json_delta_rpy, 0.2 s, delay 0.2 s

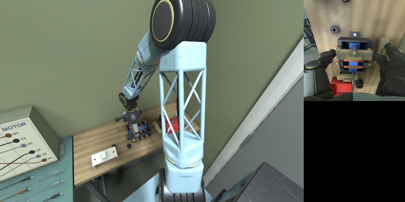R 516 -65 928, 1 0 -100, 98 -19 1, 104, tips 0 -65 176, 30 95 176, 0 62 178, -30 95 176. Camera 8 153 1648, 61 -44 -66, -59 -81 0

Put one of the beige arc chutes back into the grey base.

{"arm": {"position": {"x": 0.4, "y": -0.5, "z": 19.9}, "rotation": {"roll": 0.0, "pitch": 0.0, "yaw": 3.6}, "grip": 0.81, "thumb": {"thumb_x": 0.0, "thumb_y": -3.1, "thumb_z": -0.6}, "index": {"index_x": 0.0, "index_y": 12.3, "index_z": -7.1}, "middle": {"middle_x": 0.0, "middle_y": 2.4, "middle_z": -0.1}, "ring": {"ring_x": 0.0, "ring_y": 10.0, "ring_z": -5.9}}}
